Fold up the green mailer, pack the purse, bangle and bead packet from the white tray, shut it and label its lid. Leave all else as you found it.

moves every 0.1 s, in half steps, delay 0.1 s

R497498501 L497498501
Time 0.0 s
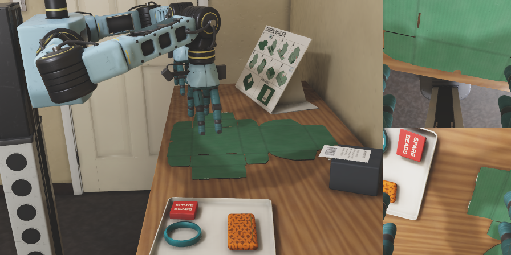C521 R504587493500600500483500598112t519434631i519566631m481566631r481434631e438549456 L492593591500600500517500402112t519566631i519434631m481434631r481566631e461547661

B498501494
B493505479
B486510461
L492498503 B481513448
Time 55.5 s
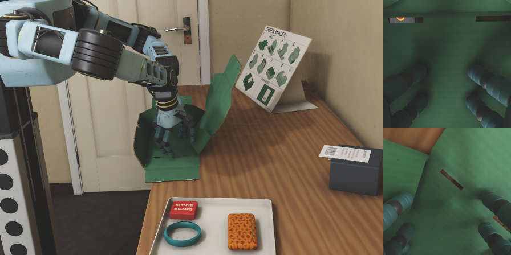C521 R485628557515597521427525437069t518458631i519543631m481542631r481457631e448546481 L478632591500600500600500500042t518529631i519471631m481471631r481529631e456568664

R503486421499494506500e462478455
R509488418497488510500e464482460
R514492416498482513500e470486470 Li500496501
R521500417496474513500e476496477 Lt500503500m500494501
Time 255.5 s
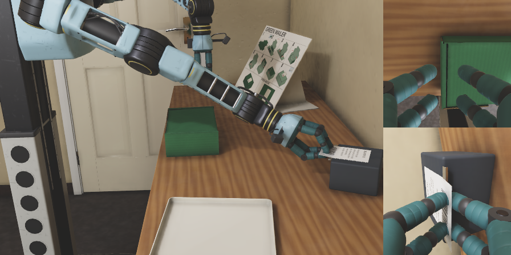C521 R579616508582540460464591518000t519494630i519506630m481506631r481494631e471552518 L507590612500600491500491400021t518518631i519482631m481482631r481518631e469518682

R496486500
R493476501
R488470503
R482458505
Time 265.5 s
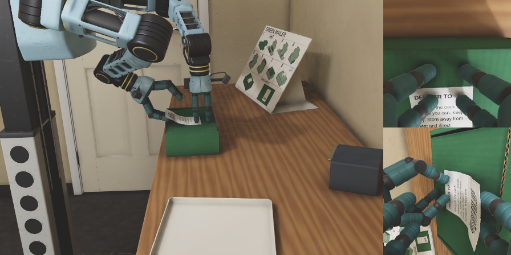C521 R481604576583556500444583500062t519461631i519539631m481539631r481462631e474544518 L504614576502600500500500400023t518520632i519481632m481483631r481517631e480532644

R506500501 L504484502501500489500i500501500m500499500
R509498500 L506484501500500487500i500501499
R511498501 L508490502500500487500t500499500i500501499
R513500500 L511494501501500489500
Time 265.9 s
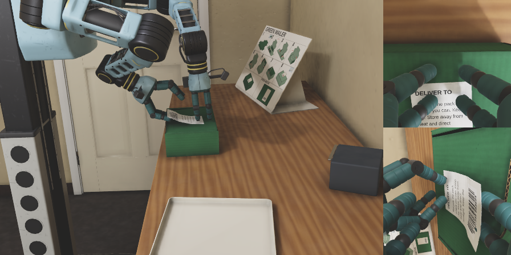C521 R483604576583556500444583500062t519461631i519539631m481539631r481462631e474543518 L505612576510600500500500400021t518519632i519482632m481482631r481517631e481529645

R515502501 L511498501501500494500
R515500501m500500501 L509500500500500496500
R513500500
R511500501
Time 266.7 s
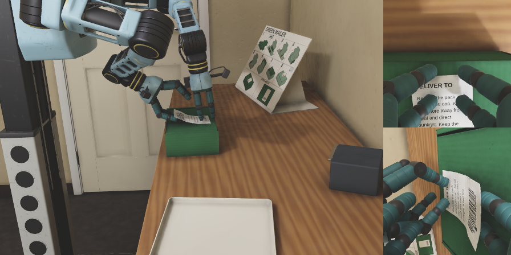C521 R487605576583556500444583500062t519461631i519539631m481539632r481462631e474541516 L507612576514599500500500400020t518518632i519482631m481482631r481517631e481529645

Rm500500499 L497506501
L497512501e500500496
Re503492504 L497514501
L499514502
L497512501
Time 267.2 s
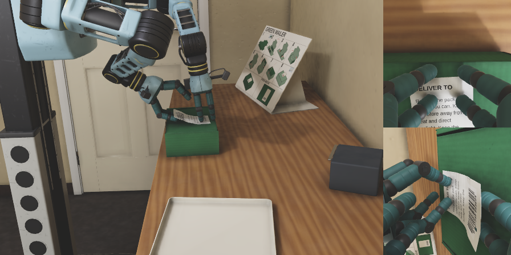C521 R487605576583556500444583500062t519461631i519539631m481539631r481462631e474541516 L507613576514599500500500400020t518518632i519482631m481482631r481517631e481529644

L497514501r500501501
Lm500500501
hold
hold
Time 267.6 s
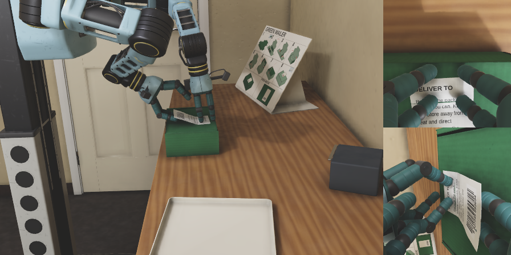C521 R487605576583556500444583500062t519461631i519539631m481539631r481462631e475540517 L507613576514599500500500400020t518518632i519482631m481482630r481518630e481529644

R493498501
R487498500
R482498500
R480498499
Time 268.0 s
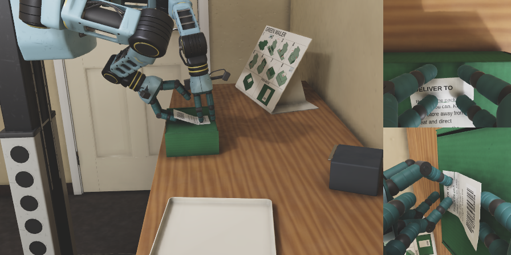C521 R487605576583556500444583500062t519461631i519539631m481539631r481462631e474541517 L507613576513599500500500400020t518518632i519482631m481482630r481518631e481529644

R482500500 Lm500500502
R482500500 Lr500501502
R482500500
R483498498
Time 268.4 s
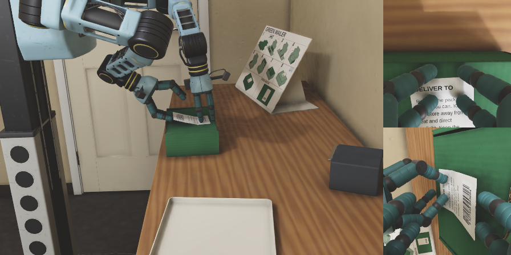C521 R483604576583556500444583500062t519461631i519539631m481539631r481462631e474542518 L507613576513599500500500400020t518518632i519482631m481483631r481518631e481529644

R489500499 Lm500499501
hold
hold
hold
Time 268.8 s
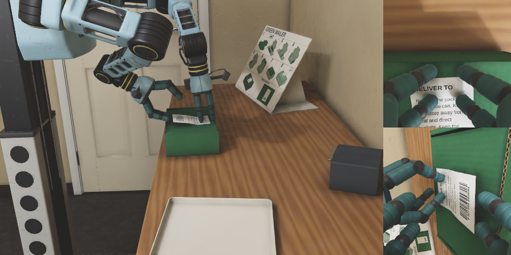C521 R481604576583556500444583500062t519461631i519539631m481539631r481462631e474543519 L507613576513599500500500400020t518518632i519482631m481482631r481517631e481529644

Lr500502501
hold
hold
hold
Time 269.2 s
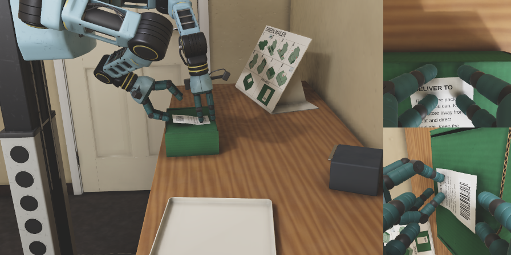C521 R481604576583556500444583500062t519461631i519539631m481539631r481462631e474543519 L507613576513599500500500400020t518518632i519482631m481482631r481517631e481529644

hold
R488492483499500511500 Lr500503500
R477486464500500522500 Lm500499500
R480478437499498539500 L498506499
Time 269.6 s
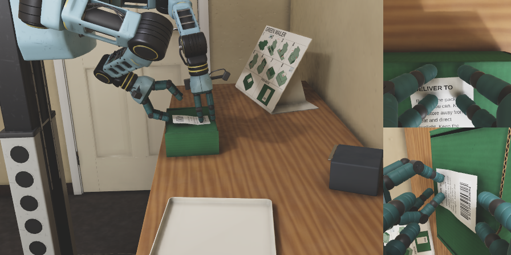C521 R481604576582557500443582500062t519461631i519539631m481539631r481462631e474543518 L507613576513599500500500400020t518518632i519482631m481482631r481518631e481529644

R491476418500500551500 L498496499m500498501
R502478401498500559500 L496484498501500503500
R507482394499500562500 L492476498499500506500m500498501
R510484389500500564500 L478478500500500509500r500499500
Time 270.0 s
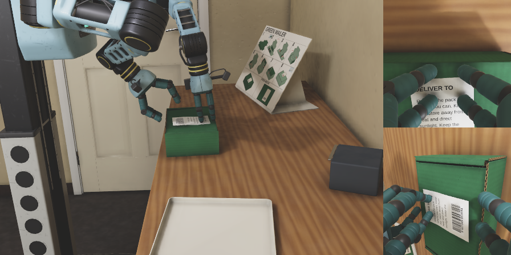C521 R478601562563577499423563499062t519461631i519539631m481539631r481462631e471532497 L508613576513599500500500400020t518518632i519482631m481482631r481520631e481528644

R514486389501500563500 L463486502501500507500m500501500
R525484385501502556500 L456492503501500507500r500498500
R535484382501502549500 L455496505499500506500
R543482379500502540500 L458498504498500508500
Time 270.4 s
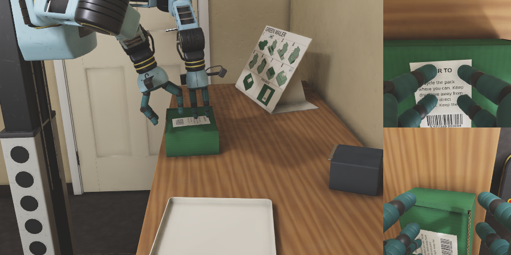C521 R480599542530595499405530499062t519461631i519539631m481539631r481462631e452520472 L502610576508600500500500400020t518518632i519482631m481482632r481519631e481527645

R547482385500500531500 L461502503500500509500
R534486421502500519500 L470510503
R517492460500500509500 L479516503500500504500
L488520503
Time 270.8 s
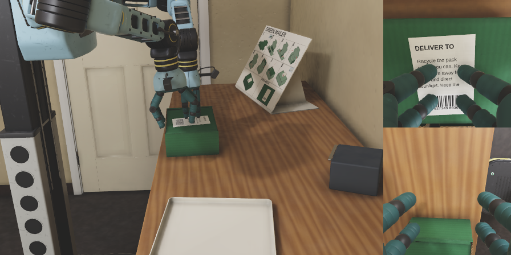C521 R487597522510599501401510500062t519461631i519539631m481539631r481462631e438518463 L496610577504600500500500400020t518518632i519482631m481482632r481518631e481527647

L494520504
L496520503
L497516501
hold
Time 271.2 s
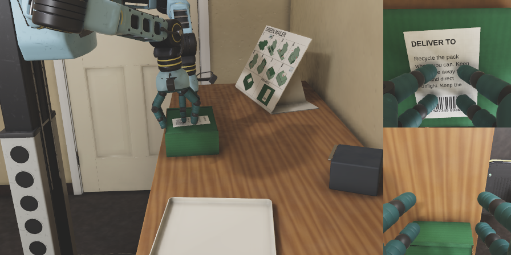C521 R488596521509600501400509500062t519461631i519539631m481539631r481462631e438518463 L494614577503600500500500400020t518518632i519482631m481482632r481518631e481529646

hold
L499496502m500500499
L497488501
L495478502t501501500
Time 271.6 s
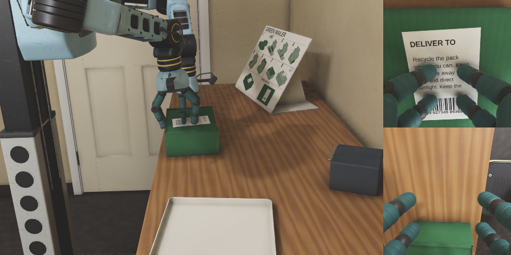C521 R488596521509600501400509500062t519461631i519539631m481539631r481462631e438518463 L494614577503600500500500400020t518518631i519482631m481482631r481518631e480530646

R496498503 L488474503
L476480504
L466490501
L466502501t499499500
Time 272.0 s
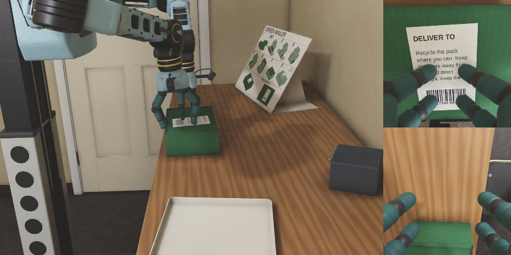C521 R488596521509600501400509500062t519461631i519539631m481539631r481461631e438518463 L493611577503600500500500400021t519519631i519482631m481482631r481518631e481528647

L475510501
L486516502
L493518501
L496518503
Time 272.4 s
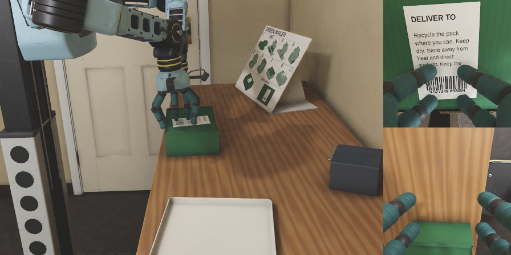C521 R488596521509600501400509500062t519461631i519539631m481539631r481461631e438518463 L488612577503600500500500400020t518518631i519482631m481482631r481518631e481528647

L497516501
L499512502
hold
Lt500501500
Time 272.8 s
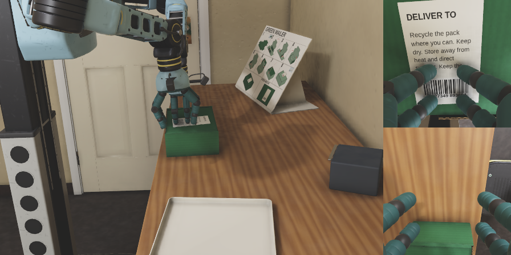C521 R487596521509600501400509500062t519461631i519539631m481539631r481461631e438518463 L488614576503600500500500400020t518517631i519481631m481482631r481518631e480529647

hold
Lt501501500i500501500
hold
hold
Lt500501500
hold
hold
R498498504 Lt500501500
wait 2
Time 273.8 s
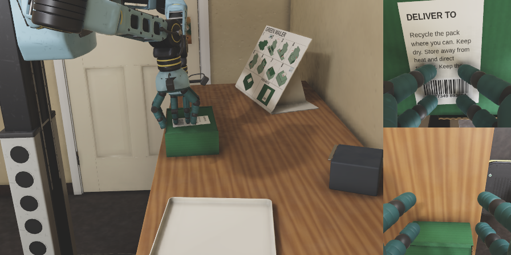C521 R487596521509600501400509500062t519461631i519539631m481539631r481461631e438518463 L488614576503600500501500400021t519518631i519482631m481482631r481518631e480530647

hold
L499508502t500499500i500502500
hold
L498510504501500498500
L498512504r500501500
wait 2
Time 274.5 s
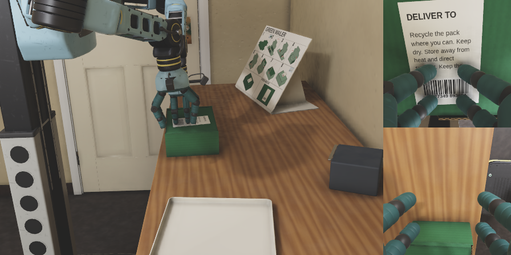C521 R487596521509600501400509500062t519461631i519539631m481539631r481462631e438518463 L488615576504600500501500400021t519518631i519482631m481482631r481518631e480530646

L499490502499500502500t499507500i500495500m500493500r500508500
L500466504500500504500t499522500i500480500m500478500r500522500
L499440515499500506500t500524500i500477500r500524500
L497428534t500514500i500485500m500486500r500514500
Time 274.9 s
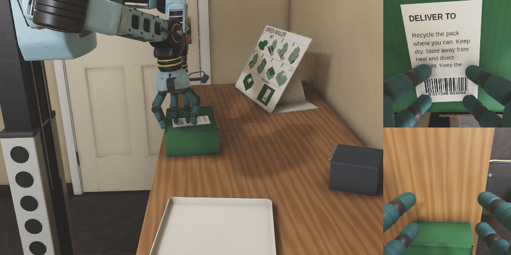C521 R488597521509600501400509500062t519461631i519539631m481539631r481461631e438518463 L488611577502600500501500400043t518531631i519472631m481471631r481530631e481529647

L497438570500502504500t500503500m500495500r500504500
L498454606t500498500i500499500
L497466630
L497472639
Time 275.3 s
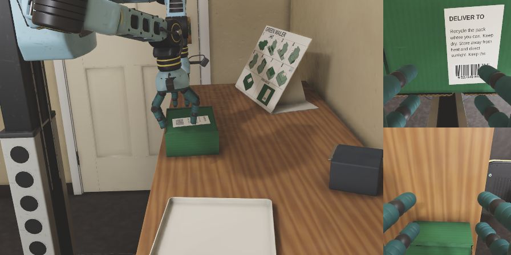C521 R487596521509600501400509500062t519461631i519539631m481539631r481461631e438518463 L488601589500600500500500400061t518539631i519462631m481462631r481539631e479522659

L496474640e440472622
L497474639
L497474639
L496476632
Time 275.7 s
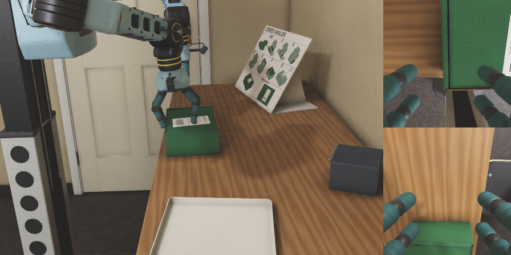C521 R488596521509600501400509500062t519461631i519539631m481539631r481461631e438518463 L489596614500600499500499400060t518538631i519462631m481462631r481538631e469518681

L497482592
L497492547
hold
hold
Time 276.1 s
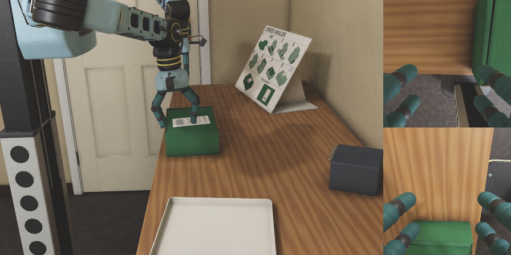C521 R487596522509600500400509500062t519461631i519539631m481539631r481461631e438518463 L488594629500600500500500400060t518538631i519462631m481462631r481538631e458517695

hold
hold
hold
hold
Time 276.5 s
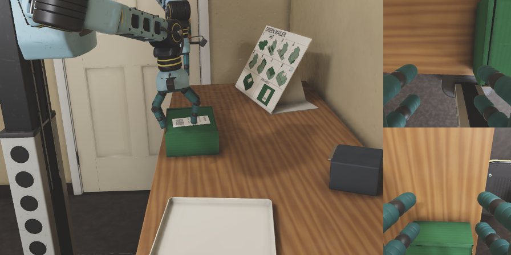C521 R488596521509600501400509500062t519461631i519539631m481539631r481462631e438518463 L489594628500600500500500400060t518538631i519462631m481462631r481538631e458517695

hold
hold
hold
hold
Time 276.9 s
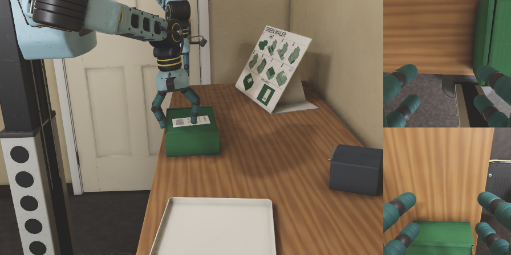C521 R488596521509600500400509500062t519461631i519539631m481539631r481462631e438518463 L489594629500600500500500400060t518538631i519462631m481462631r481538631e458517695

hold
hold
hold
hold
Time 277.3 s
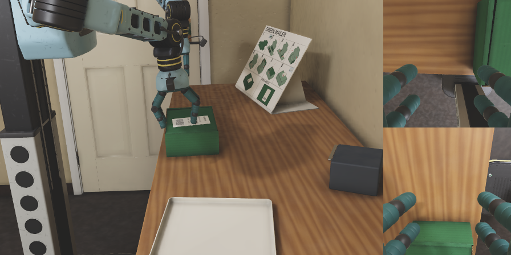C521 R487596521509600500400509500062t519461631i519539631m481539631r481461631e438518463 L488594629500600500500500400060t518538631i519462631m481462631r481538631e458517695

done
